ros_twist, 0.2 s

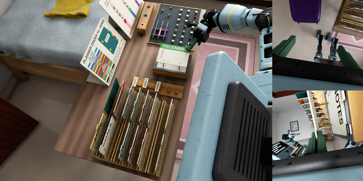R 377 -541 120, 38 91 -12, 0 -13 -99, 2. L 370 224 389, 0 0 -100, 0 -100 0, 110. Base. Camera 356 151 1036, 20 -40 -89, -95 -29 -9

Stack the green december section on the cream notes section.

right_twist: {linear: {x: -0.001, y: -0.001, z: -0.035}, angular: {x: 0.00, y: 0.00, z: 0.00}}
right_gripper: {position: 0.000}
left_twist: {linear: {x: 0.000, y: 0.000, z: 0.000}, angular: {x: 0.00, y: 0.00, z: 0.00}}
left_gripper: {position: 0.110}
cmd_vel: {linear: {x: 0.000, y: 0.000}, angular: {z: 0.00}}
